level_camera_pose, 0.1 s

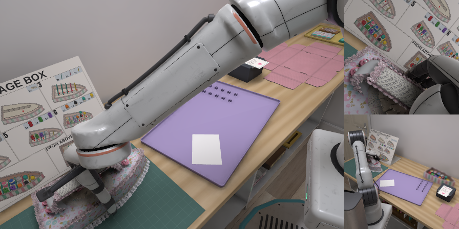R -236 533 361, 0 100 0, -67 0 74, 136, tips 21 -24 171, 30 152 175, 6 148 178, -18 151 172, -40 151 143. Base. Camera 570, -3 64 77, 100 5 0
R441633340500600500433500574136t500500500i500500500m500500500r500500500l500500500 B500500500

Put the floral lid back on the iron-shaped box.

Rt501505503i500499500m500495500r500495500l500495504
